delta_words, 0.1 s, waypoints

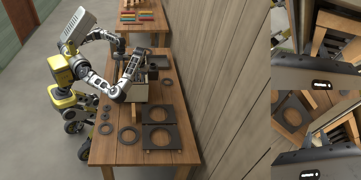R 22 815 983, -1 100 0, -92 -1 38, 29. L -118 900 1237, -3 98 -21, 100 3 0, 25. Base. Camera 1065, 0 68 73, 100 1 0

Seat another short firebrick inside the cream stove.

R right 0 ccw 1 L up 2 tipaway 0 close 25 B500500500
